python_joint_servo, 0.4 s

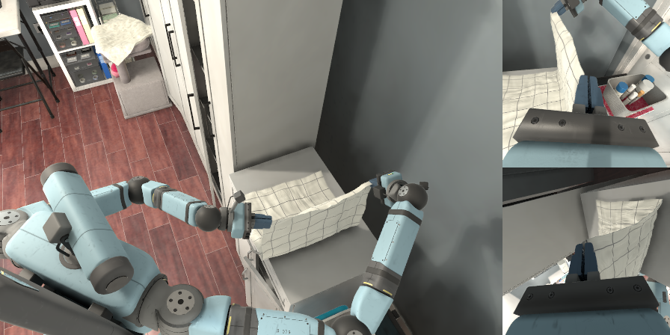R joints 76 76 -57 74 117 -72 41, 645 -651 1195, 58 52 -64, -45 -45 -77, 2. L joints 64 -20 -72 97 13 -54 46, 382 -383 1190, 40 -91 -15, -92 -40 0, 2. Torso joints 288. Camera -128 -565 2162, 55 25 -79, 40 -92 -1
right.servo_j([1.330, 1.327, -0.993, 1.287, 2.042, -1.256, 0.722])
right.gripper.move(0.002)
left.servo_j([1.119, -0.352, -1.264, 1.689, 0.224, -0.935, 0.811])
left.gripper.move(0.002)
torso.move(0.288)

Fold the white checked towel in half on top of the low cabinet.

right.servo_j([1.310, 1.271, -1.039, 1.267, 1.933, -1.320, 0.731])
right.gripper.move(0.000)
left.servo_j([0.964, -0.313, -1.271, 1.703, 0.133, -0.937, 0.936])
left.gripper.move(0.000)
